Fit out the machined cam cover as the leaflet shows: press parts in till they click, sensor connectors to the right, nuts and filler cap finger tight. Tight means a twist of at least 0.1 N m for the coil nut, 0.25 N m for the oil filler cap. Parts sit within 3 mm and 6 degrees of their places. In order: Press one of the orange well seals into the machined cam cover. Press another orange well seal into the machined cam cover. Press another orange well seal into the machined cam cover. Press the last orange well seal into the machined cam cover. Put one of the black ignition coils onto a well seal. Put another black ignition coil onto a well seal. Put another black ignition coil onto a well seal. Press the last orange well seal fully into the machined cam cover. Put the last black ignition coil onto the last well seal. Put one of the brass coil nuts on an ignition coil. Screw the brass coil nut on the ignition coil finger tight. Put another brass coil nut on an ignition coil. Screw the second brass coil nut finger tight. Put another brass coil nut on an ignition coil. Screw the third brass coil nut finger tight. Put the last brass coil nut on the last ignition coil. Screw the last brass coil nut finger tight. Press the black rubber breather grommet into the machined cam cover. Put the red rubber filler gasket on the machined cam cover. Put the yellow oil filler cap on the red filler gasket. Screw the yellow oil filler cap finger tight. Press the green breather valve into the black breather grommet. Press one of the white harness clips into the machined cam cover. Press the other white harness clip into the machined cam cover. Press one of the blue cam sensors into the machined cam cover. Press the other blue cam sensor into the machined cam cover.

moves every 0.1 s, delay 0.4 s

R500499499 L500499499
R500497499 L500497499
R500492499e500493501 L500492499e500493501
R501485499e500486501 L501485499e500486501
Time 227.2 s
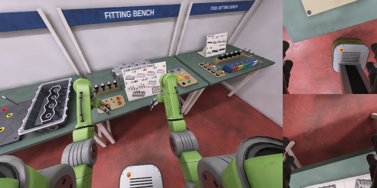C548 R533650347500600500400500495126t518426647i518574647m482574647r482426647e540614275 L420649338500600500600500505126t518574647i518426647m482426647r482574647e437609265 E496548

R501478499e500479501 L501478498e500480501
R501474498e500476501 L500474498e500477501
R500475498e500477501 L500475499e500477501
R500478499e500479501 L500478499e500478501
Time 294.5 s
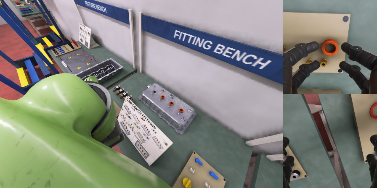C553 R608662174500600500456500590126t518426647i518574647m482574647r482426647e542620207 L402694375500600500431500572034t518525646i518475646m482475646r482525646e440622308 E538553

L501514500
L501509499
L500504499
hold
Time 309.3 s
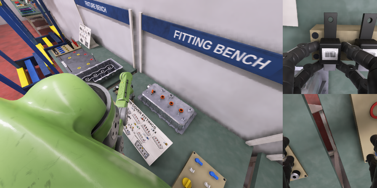C553 R608662174500600500456500590126t518426647i518574647m482574647r482426647e541620207 L468686377500600500431500573029t519523647i518477647m482482646r482518646e464621300 E538553

L500486499t500475488
L499478499
L500469499
L500464499
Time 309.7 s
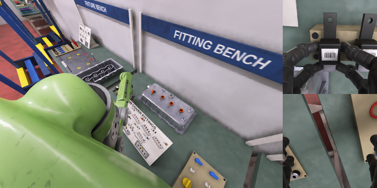C553 R608662174500600500456500590126t518426647i518574647m482574647r482426647e542620207 L468686377500600500431500573027t519521646i518478646m482484644r482516644e465621300 E538553

L500464499
L499471499
L499479499
L500488499
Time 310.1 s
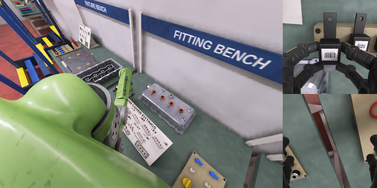C553 R608662174500600500456500590126t518426647i518574647m482574647r482426647e542620207 L468675377500600501431499573027t519521646i518478646m482484644r482516644e465618300 E538553

hold
hold
L499499499
L501498499
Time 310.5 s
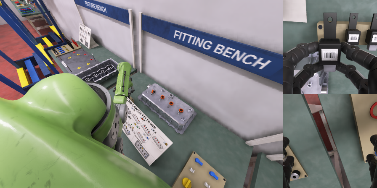C553 R608662174500600500456500590126t518426647i518574647m482574647r482426647e541620207 L468664377500600501431499573027t519521646i518478646m482484644r482516644e464612301 E538553

L510497499
L521495498
L533493496i500536481m500526487r500475488e510501502
L543492495e513501502
L548491494e515496502
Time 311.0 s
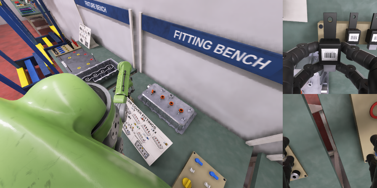C553 R608662174500600500456500590126t518426647i518574647m482574647r482426647e542620207 L469664377500600500431500573027t519521646i518478646m482484644r482516644e465612301 E538553

L550490491e515494501
L549492488e516497500
L548493487e516498501
L547493485e516497500
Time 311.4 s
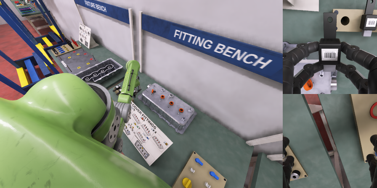C553 R608661174500600500456500590126t518426647i518574647m482574647r482426647e542619207 L485660376499600500431499573027t519521646i518478646m482484644r482516644e469611301 E538553

L547494483e516496500
L547495483
L547495482
L546496482
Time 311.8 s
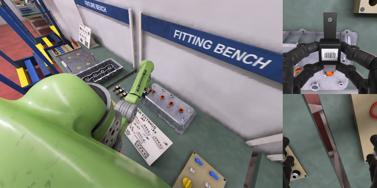C553 R608661174500600500456500590126t518426647i518574647m482574647r482426647e541619207 L507657371499600501431499573027t519521646i518478646m482484644r482516644e476610301 E538553

L546497482500501499500
L547497482
L547497482
L546497483
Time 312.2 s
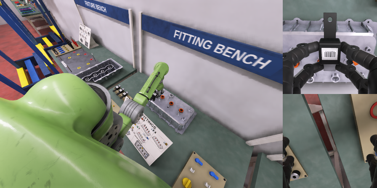C553 R608662174500600500456500590126t518426647i518574647m482574647r482426647e541619207 L528656363499600500431499573027t519521646i518478646m482484644r482516644e483608300 E538553

L546498483
L546501482
L545503482t499474488i500537480m500525488r500476489
L545504483
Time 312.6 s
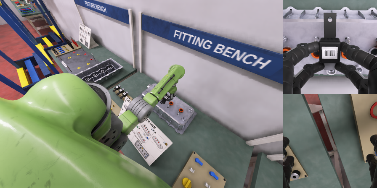C553 R608662174500600500456500590126t518426647i518574647m482574647r482426647e541619207 L549655355499600500432499573027t519521646i518478646m482484644r482516644e493604301 E538553

L542504484
L533503487500501499500
L522502491
L509500496
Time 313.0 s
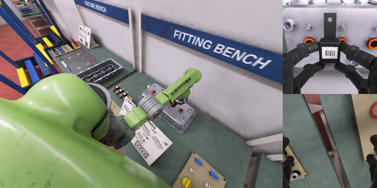C553 R608662174500600500456500590126t518426647i518574647m482574647r482426647e541619207 L569657347499600500432499573027t519521646i518478646m482484645r482516644e506601302 E538553

L501499499
hold
hold
hold
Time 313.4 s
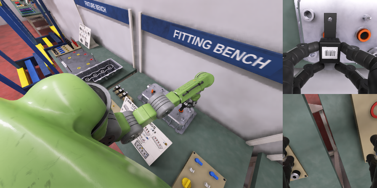C553 R608662174500600500456500590126t518426647i518574647m482574647r482426647e540619207 L583658342499600500432499574027t518521646i518478646m482484645r482516644e516597302 E538553

hold
L498499501
hold
hold
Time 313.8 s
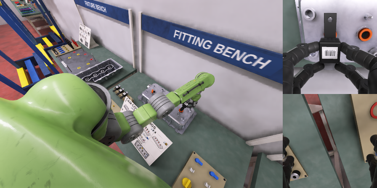C553 R608662174500600500456500590126t518426647i518574647m482574647r482426647e541619207 L583658342500600500432500574027t518521646i518478646m482484645r482516644e517597302 E538553

hold
L498505500500499500500
L498512500i500537479r500477490
L498517500
L498520500
